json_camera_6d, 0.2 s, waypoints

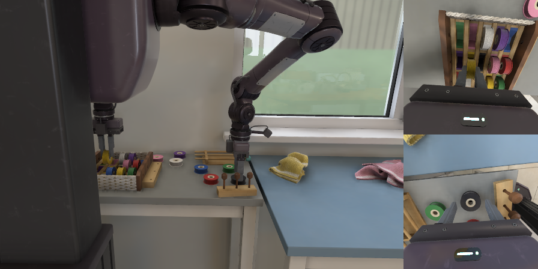R 124 130 947, -1 96 26, -2 26 -96, 68. L -328 63 970, -1 96 26, 100 2 -1, 17. Camera 411, 1 -96 -27
{"right": {"position": [0.124, 0.130, 0.947], "rotation": [1.000, 0.019, -0.015, -0.020, 0.264, -0.964], "gripper": 0.068}, "left": {"position": [-0.328, 0.063, 0.970], "rotation": [0.014, -0.264, 0.964, 1.000, 0.016, -0.011], "gripper": 0.017}}

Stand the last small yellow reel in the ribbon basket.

{"right": {"position": [0.124, 0.143, 0.952], "rotation": [1.000, 0.020, -0.015, -0.020, 0.265, -0.964], "gripper": 0.068}, "left": {"position": [-0.328, 0.088, 0.978], "rotation": [0.014, -0.265, 0.964, 1.000, 0.015, -0.010], "gripper": 0.000}}
